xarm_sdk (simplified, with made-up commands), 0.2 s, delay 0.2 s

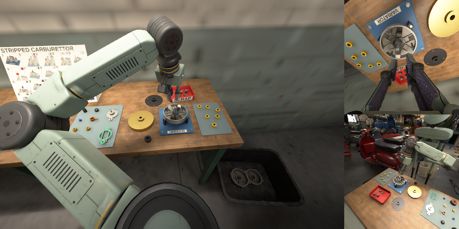R 653 -51 162, 28 -12 -95, 43 90 1, 18. Base. Head -5 46. Camera 236 -7 483, 69 -6 -72, -9 -100 0
arm.set_servo_cartesian([652.7, -51.2, 162.0, 179.4, 17.6, 154.2])
arm.set_gripper_position(130)
base.move(0.0, 0.0, 0.0)
head.move(-5.2, 46.4)

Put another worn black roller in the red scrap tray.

arm.set_servo_cartesian([623.9, -43.9, 106.8, 180.1, 19.0, 150.5])
base.move(0.1, 0.0, 0.0)
